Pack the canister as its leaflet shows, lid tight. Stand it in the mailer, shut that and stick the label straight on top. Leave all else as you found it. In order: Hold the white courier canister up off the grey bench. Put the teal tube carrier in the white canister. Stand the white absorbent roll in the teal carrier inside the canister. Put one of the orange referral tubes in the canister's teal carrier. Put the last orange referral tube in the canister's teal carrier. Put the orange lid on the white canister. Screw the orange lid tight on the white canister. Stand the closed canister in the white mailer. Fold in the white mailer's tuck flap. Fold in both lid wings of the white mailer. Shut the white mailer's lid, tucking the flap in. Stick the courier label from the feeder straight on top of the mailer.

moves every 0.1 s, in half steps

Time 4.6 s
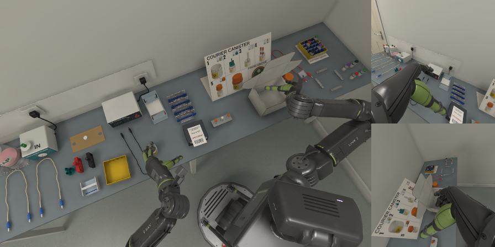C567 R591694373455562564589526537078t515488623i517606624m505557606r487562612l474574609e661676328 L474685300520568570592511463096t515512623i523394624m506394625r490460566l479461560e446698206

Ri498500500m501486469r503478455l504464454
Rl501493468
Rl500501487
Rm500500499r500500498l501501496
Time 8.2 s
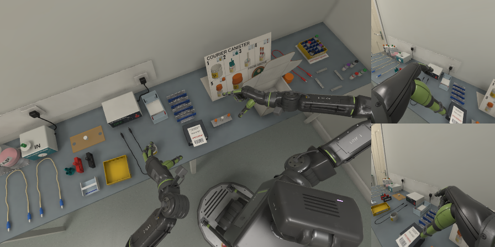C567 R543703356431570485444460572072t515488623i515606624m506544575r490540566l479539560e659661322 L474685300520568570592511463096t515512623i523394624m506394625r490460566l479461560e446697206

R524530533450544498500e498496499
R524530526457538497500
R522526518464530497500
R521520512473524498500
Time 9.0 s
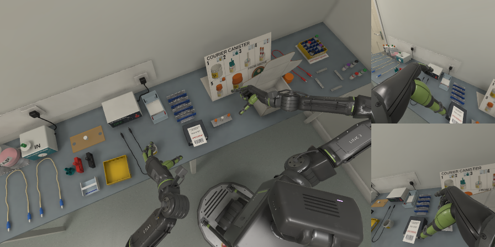C567 R550713364425564482477500597072t515488623i515606624m506544575r490540566l479539560e659660321 L474685300520568570592511463096t515512623i523394624m506394625r490460566l479461560e446697206

hold
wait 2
R501496494
hold
R500496496
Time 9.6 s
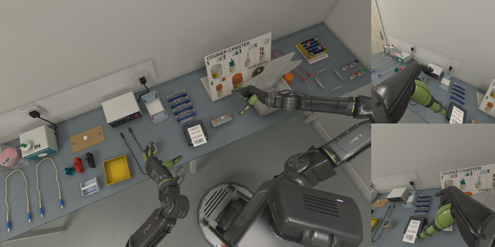C567 R550712364425564483477500597072t515488623i515606624m506544575r490540566l479539560e659660321 L474685300520568570592511463096t515512623i523394624m506394625r490460566l479461560e446697206

hold
hold
L497514498501496498500t500495501i500506501m500505500
L491532499503492499500
L482558503505486499500t500495501m500505500
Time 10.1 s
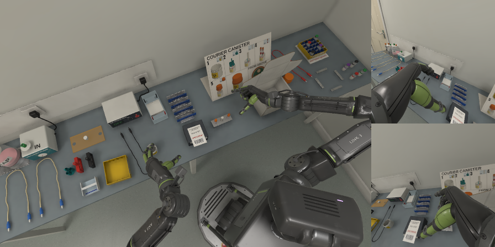C567 R550712364425564483477500597072t515488623i515606624m506544575r490540566l479539560e659660321 L473690301518567572594511467093t515508624i523400625m506398625r490460566l479461560e446700205

L476582504507480497500t500494501i500502500m500501500
L472600504507476497500t500499500i501500500m500502500
L469608505508474498500e512570479
L469614505509474496500e517568480
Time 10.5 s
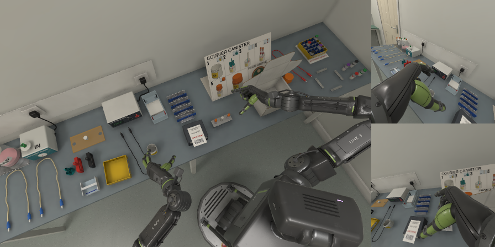C567 R550712364425564483477500597072t515488623i515606624m506544575r490540566l479539560e659660321 L466713303506563578598510485090t515506624i524400625m506400625r490460566l479461560e448714202

L469614505508474495500e521568485
L467612504508474495500e527568491
L466612505508474498500e529566492
L467614508508472498500e531562500
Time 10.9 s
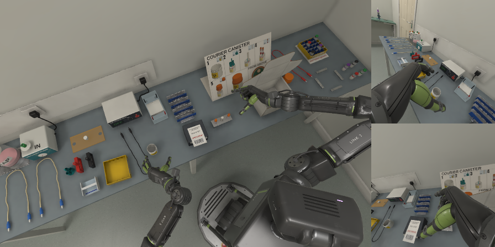C567 R550712364425564483477500597072t515488623i515606624m506544575r490540566l479539560e659660321 L458739304492558581600507505090t515506624i524400625m506401625r490460566l479461560e454728199

L468612511509472496500e534560509
L467612515509470496500e535560519
L470610519509470496500e538558530
L472598523509470496500
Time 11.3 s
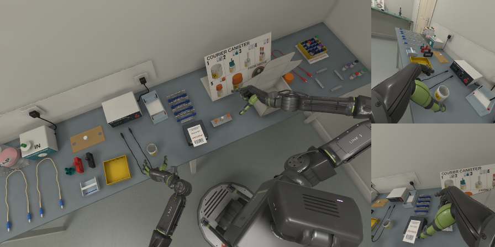C567 R550712364425564483477500597072t515488623i515606624m506544575r490540566l479539560e659660321 L451764309476553581596503527090t515506624i524400625m506401625r490460566l479461560e461741203

L474584527508474498500e555562540
L482562522505480499500e557556533
L489538514504486498500e547540524
L494514506503492499500e525520513
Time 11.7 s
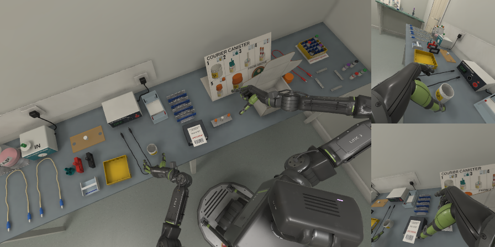C567 R550712364425564483477500597072t515488623i515606624m506544575r490540566l479539560e659660321 L447776314466550580592500540090t515506624i524400625m506401625r490460566l479461560e472753210

L497504498
hold
hold
hold
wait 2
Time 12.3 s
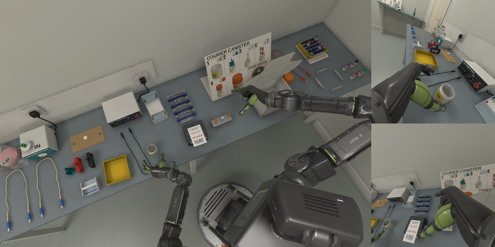C567 R550712364425564483477500597072t515488623i515606624m506544575r490540566l479539560e659660321 L447776314465550579592501540090t515506624i524400625m506401625r490460566l479461560e473753210

L501496498
L502494497
hold
L499498497
hold
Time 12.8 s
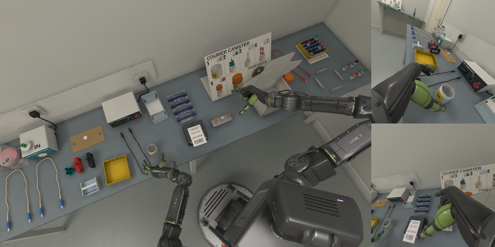C567 R550712364425564483477500597072t515488623i515606624m506544575r490540566l479539560e659660321 L447776313465550579592501540090t515506624i524400625m506401625r490460566l479461560e473753210

L499498497
L499502502t500494500i500505500m500505500
L496508507501500498500
L491518518t500495500i500505500m500505500
L486528531t500495500i500505500m500505500
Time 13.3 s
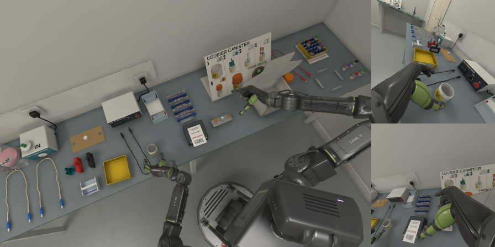C567 R550712364425564483477500597072t515488623i515606624m506544575r490540566l479539560e659660321 L446778316465550579592500540079t515500624i524406625m506406625r490460566l479461560e474754212

L483534539t500494500i500505500m501505500e527514537
L482536541t500494500i500505500m501505500e530514539
L484532535t500495500i500505500m500505500
L485524528t500495500i500505500m500505500
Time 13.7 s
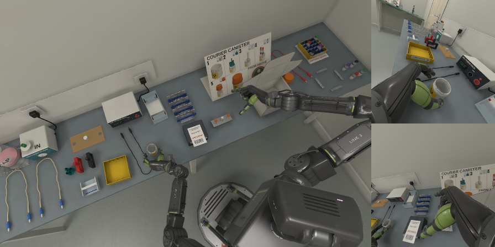C567 R550712364425564483477500597072t515488623i515606624m506544575r490540566l479539560e659660321 L442786325465550579592500540066t515493624i524412625m507412625r490460566l479461560e479756221

L489516522t500495500i500505500m500505500
L493508512t500495500i500505500m500505500
L497504505t500495500i500505500m500505500
Lt500496500i500505500m500505500
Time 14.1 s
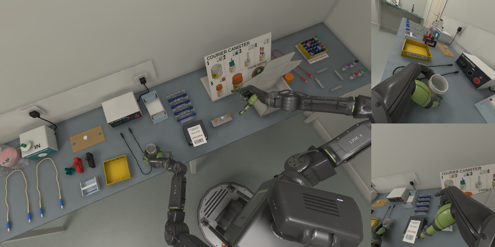C567 R550712364425564483477500597072t515488623i515606624m506544575r490540566l479539560e659660321 L440788329465550579592500540054t515488624i524419625m506418625r490460566l479461560e481755225

Lt500496500i500505500m500505500
Lt499500500i499500500m500501500
Lt501485498i499506499m500506498r500499499l500500499
Lt502469494i499514498m499513497r500500497l501500497
Lt503460488i499520496m499518494
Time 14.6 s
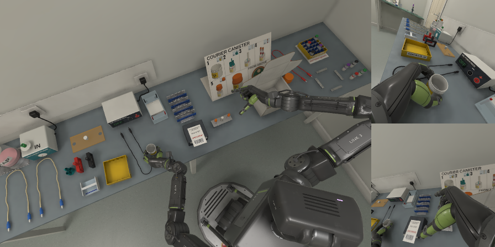C567 R550712364425564483477500597072t515488623i515606624m506544575r490540566l479539560e659660321 L440788329465550579592500540049t515485624i524421625m506421625r490460565l479461558e481755225

Lr500500497l501499497
Lt504460488i498522496m500521494r500500497l501500497
Lr500500497l500500498
Lr500500497l500500498
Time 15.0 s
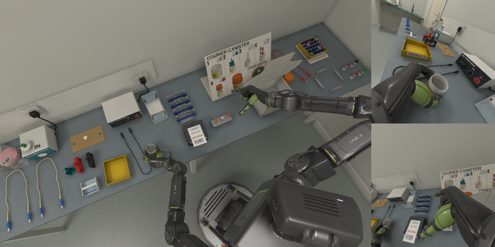C567 R550712364425564483477500597072t515488623i515606624m506544575r490540566l479539560e659660321 L440788329465550579592500540048t515485625i524422625m507422625r490460560l479461554e481755225

hold
Lt504460487m499520494r500499497l500499498
L499494497
L499488497
L501474498500502500500r499499499l500499499
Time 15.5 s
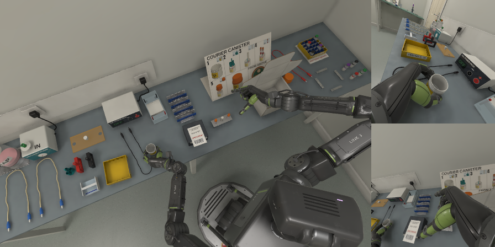C567 R550712364425564483477500597072t515488623i515606624m506544575r490540566l479539560e659660321 L440787329466550579592500540048t515485624i524422625m507422625r490459557l479460552e480755225

L504458498500506500500
L510442499500512500500e474486482
L519432500501518498500r500498499l500499499e468482476
L532432501501524498500e470484472
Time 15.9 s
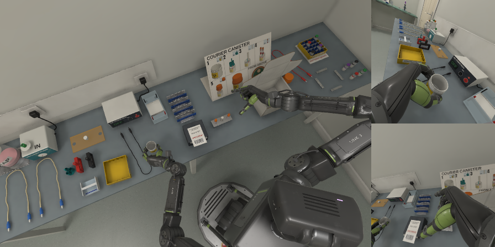C567 R550712364425564483477500597072t515488623i515606624m506544575r490540566l479539560e659660321 L444775329475550583595499530048t515485624i524422625m507422625r490458556l478458551e475753221

L546436502500530500500e474484473
L559444503500532500500e479486478
L570454505501530498500e484490483
L574464505501530498500e489492491
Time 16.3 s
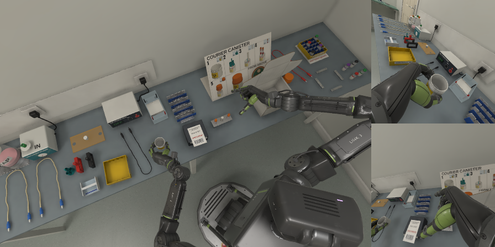C567 R550712364425564482477500597072t515488623i515606624m506544575r490540566l479539560e659660321 L458764330494550586600498507048t515485624i524422625m507422625r490457556l478458551e471750216

L576466506500530500500e491492495
L577468507500530500500e493494500
L577468507501528498500e492492505
L571468506501528498500
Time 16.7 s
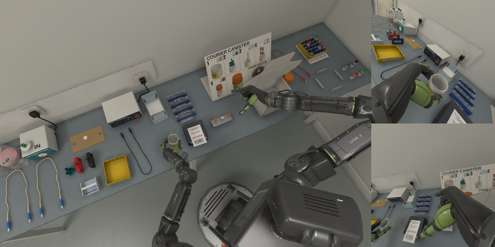C567 R550712364425564483477500597072t515488623i515606624m506544575r490540566l479539560e659660321 L476757332513550585599498486048t515485624i524422625m507422625r490457556l478458551e469748216

L564470506501526498500
L551474505500520500500
L534478502502514501500
L519486500501510498500
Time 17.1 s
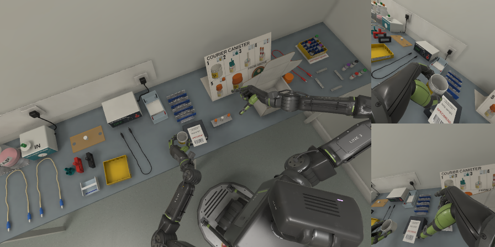C567 R550712364425564483477500597072t515488623i515606624m506544575r490540566l479539560e659660321 L486752334525550583596498472048t515485624i524422625m507422625r490457556l478458551e468747217

L508494498
hold
hold
hold
B501501500
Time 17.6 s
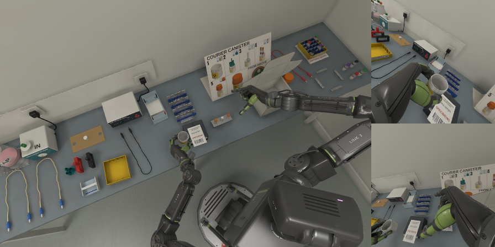C567 R550712364425564483477500597072t515488623i515606624m506544575r490540566l479539560e659660321 L487752334527550582596497471048t515485624i524422625m507422625r490457556l478458551e468746217

B503506501
B506513501
B509520502
B513526503
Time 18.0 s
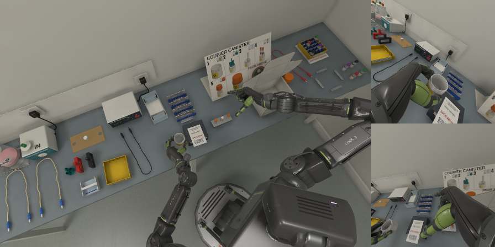C567 R543712361425564482477500597072t515488623i515606624m506544575r490540566l479539560e653660319 L480752330526550582596498471048t515485624i524422625m507422625r490457556l478458551e463746215

B516532503
B518537503
B521542504
B523547505
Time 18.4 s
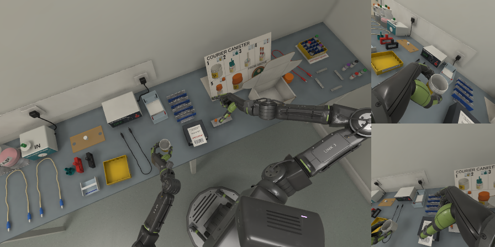C567 R524712354425564481475500597072t515488623i515606624m506544575r490540566l479539560e636660314 L461752322525550583596497472048t515485624i524422625m507422625r490457556l478458551e446746207

B525552505
B527556506
B528558506
B529560506
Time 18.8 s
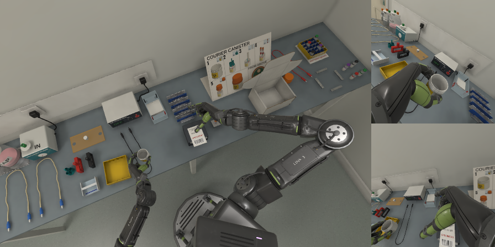C567 R496712342426564480474500596072t515488623i515606624m506544575r490540566l479539560e610660304 L434752309524550583597497474048t515485624i524422625m507422625r490457556l478458551e422746194

B530562506
B531564506
B531564506
B531564506
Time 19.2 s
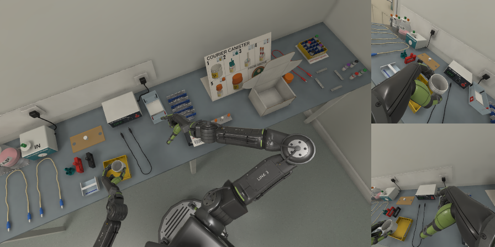C567 R465712329426564479472500596072t515488623i515606624m506544575r490540566l479539560e580660293 L403752295522550584597497476048t515485624i524422625m507422625r490457556l478458551e394746180

B530562506
B529560506
B528558506
B527555506
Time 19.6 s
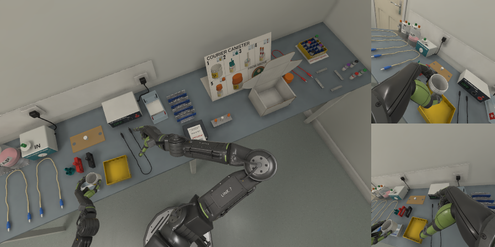C567 R436712315427564477470500595072t515488623i515606624m506544575r490540566l479539560e551660282 L375752281521550584597497478048t515485624i524422625m507422625r490457556l478458551e368746165

B525551505
B523547505
B521543504
B518537504
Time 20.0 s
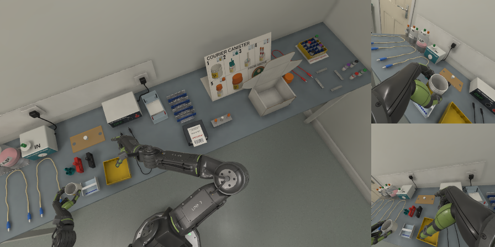C567 R414712305427564476469500595072t515488623i515606624m506544575r490540566l479539560e529660272 L354752269520550584598497479048t515485624i524422625m507422625r490457556l478458551e347746153

B515531503
B512525502
B509519501
B506512501
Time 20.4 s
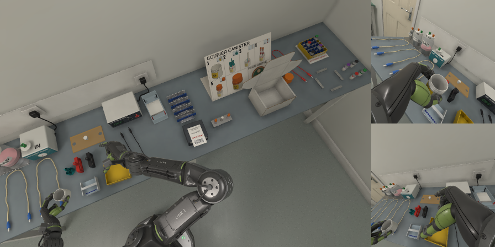C567 R403712299427564476468500595072t515488623i515606624m506544575r490540566l479539560e517660267 L343752263519550584598497480048t515485624i524422625m507422625r490457556l478458551e336746147

B503506501
hold
hold
hold
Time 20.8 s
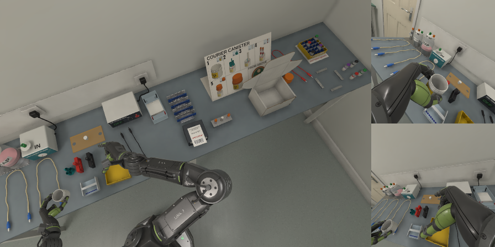C567 R403712299427564476468500595072t515488623i515606624m506544575r490540566l479539560e515660266 L343752263519550584598497480048t515485624i524422625m507422625r490457556l478458551e334746146

Lt505460487m499519495
hold
hold
hold
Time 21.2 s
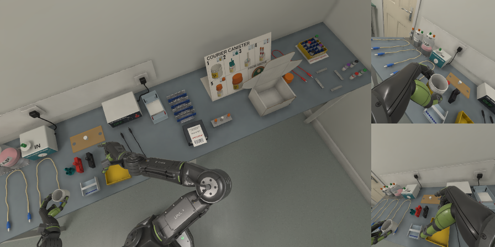C567 R402712299427564476468500595072t515488623i515606624m506544575r490540566l479539560e515660267 L342752263519550584598497480048t516484624i524421626m506422625r490457556l478458551e334746146

hold
R489508498502498501500t500502501i500498501 L501510498
R475520499504498500500t500512502i500489502 L499526497
R457536502507496497500t500512501i500488501 L499544497
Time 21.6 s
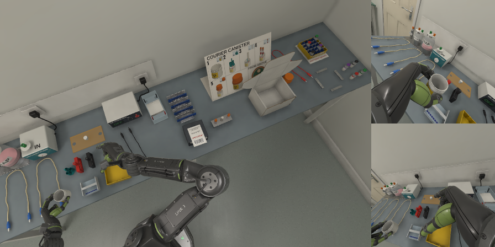C567 R399716299427565476467498594062t515494624i515597626m506544575r490540566l479539560e515666271 L342756263519550584598497480048t516484624i524421626m506422625r490457556l478458551e335748145

R440548503509492496500t500512501i500490500 L499554497
R421560503511490493500i500494499 L502548497502500501500e512514491
R411564504516490489500i500491499 L502532497e508508495
R408562505517490484500t500503498i500489500 L499516497
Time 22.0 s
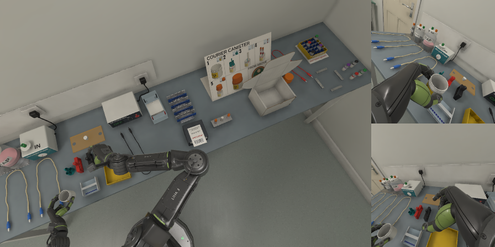C567 R382730302434571478460491591046t515503625i515585625m506544575r490540566l479539560e503691289 L342766263518550585598498480048t516484624i524421626m506422625r490457556l478458551e338751143

R406556504517488480500t500507499i500496500e391654544
R402552504519488476500t500509500i500496500e376624530
R399552504521488473500t500502500i500495500m500500499e364592520
R396552505520488468500t500515499i501480497m500500497r500500498l500501498e357564512 Lt503460487i498522495
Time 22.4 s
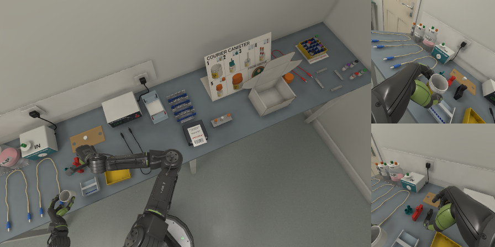C567 R361743304451585483450488586035t515511625i515578625m506544574r490540566l479539560e476720296 L342766263518550585598498480048t516484624i524421626m506422625r490457556l478458551e339751143

R396548509522488464500t500503500i500499500m501500500r500500501l500500499
R398548510522488460500t500500499i500503500m500500501r500500501
R399550511520490459500t500497500i499509501l500500501
R408546509519492460500
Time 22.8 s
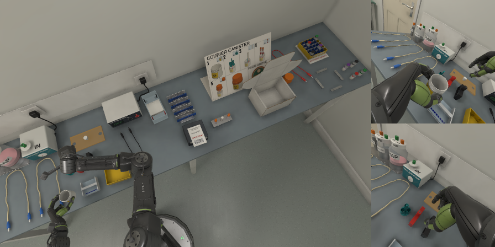C567 R340755308480598493440494580031t515514624i515578625m506544574r490540566l479539559e443725295 L342766263518550585598498480048t516484624i524421626m506422625r490457556l478458551e339751143

R420542508517494464500
R443532505512498472500
R465520504509500482500
R485508502505500491500
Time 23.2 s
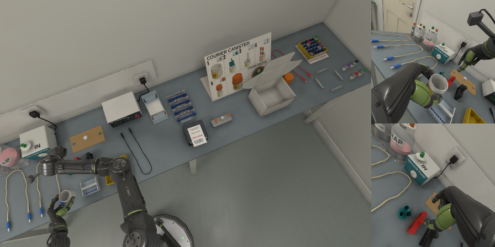C567 R329762309500600500437500578031t515515624i515578625m506544574r490540566l479539560e422722288 L342766263518550585598498480048t516484624i524421626m506422625r490457556l478458551e339751143

hold
Lt502460487
hold
R500498500500500500500
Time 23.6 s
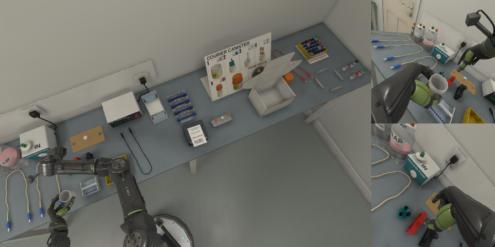C567 R329762309500600500437500578031t515515624i515578625m506544574r490540566l479539560e421722287 L342766263518550585598498480048t514484624i524421625m506421625r490457556l478458551e339751143

hold
hold
hold
R497504489t500505500i500495500
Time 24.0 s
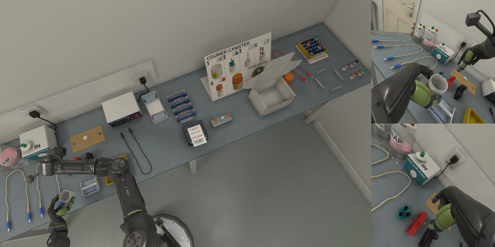C567 R329762309500600500437500578031t515515624i515578625m506544574r490540566l479539560e421722287 L342766263518550585598498480048t514484624i524421625m506421625r490457556l478458551e339751143

R489512479t500506500
R479522466i500495500
R472530457t500504500i500495500e471508478
R474540458t500504500i500495500
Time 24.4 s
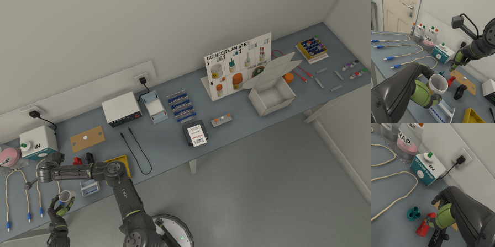C567 R323769302500600500437500578021t515521624i515572626m506543574r490540566l479539560e417724284 L342766263518550585598498480048t514484624i524421625m506421625r490457556l478458551e339751143

R479544469t500504500i500495500
R490544482t500504500i500495500
R498538492t500504500i500495500
R502528497t500504500i500494500
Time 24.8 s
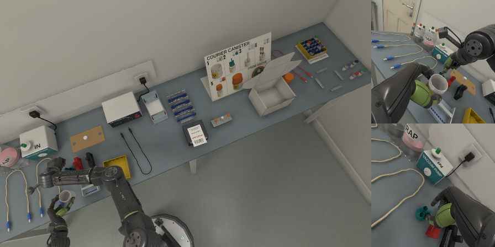C567 R321778298500600500437500578014t515526624i515566626m506543574r490540566l479539560e414727280 L342766263518550585598498480048t514484624i524421625m506421625r490457556l478458551e339751143

R503516499t500504500i500494500
Rt499505500i500494500
R501498498t499504500i500494500
Rt500504500i501494500 Lt505460487m500520494
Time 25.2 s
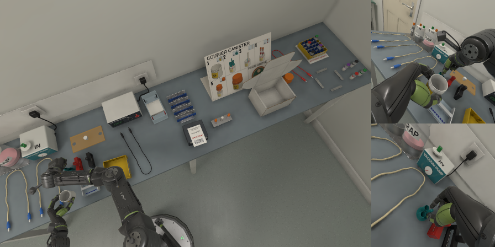C567 R321780298500600500437500578005t515531624i516558626m506544574r490540566l479539560e414728279 L342766263518550585598498480048t514484624i524421625m506421625r490457556l478458551e339751143

Rt500505500i501494500
Rt500505500i501494500
Rt500505500i500495499 L501498498
hold
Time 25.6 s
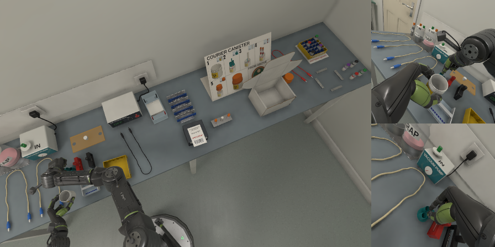C567 R321780298500600500437500578000t515537625i517552625m506544574r490540566l479539560e414728279 L342766263519550585598498480048t515484624i524421625m507421625r490457556l478458551e339751143

Rt501504498i501494498m500500499r500500499
Rt501508497i502491497m500500497r500500497l500500497
Rl501500497
Rm500500497r500500497
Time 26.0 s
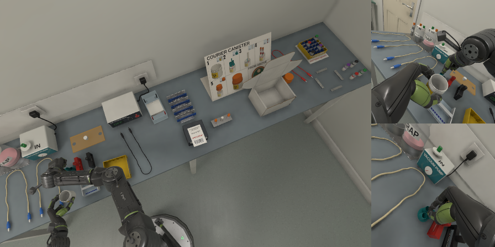C567 R321780298500600500437500578000t515538624i518549625m506544572r490540563l479539557e414728279 L342766263518550585598498480048t515484624i524421625m507421625r490457556l478458551e339751143

Rt501508498i501492497m500500497r500500497l501501498
Rt501509497i501491496m501500497l501500498
Rt501510497i501490496m501500497r500500497l500500498
Rm500500497r500500497l500500498
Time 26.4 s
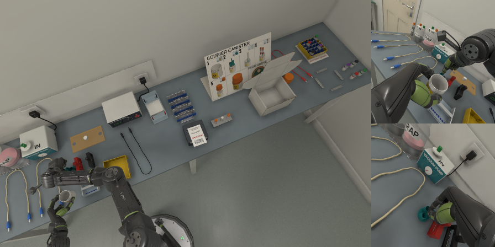C567 R321780298500600500437500578000t515539624i517549625m507544568r491540560l479540554e414728279 L342766263518550585598498480048t515484624i524421625m507421625r490457556l478458551e339751143

Rm500500497l500500498
R503498499t501506498i501494498m500500497r499501497l500501498
Rt500502499i500498499m500501498r499501499
R503498499t500504498i500496498m500501500r499502500l500501500
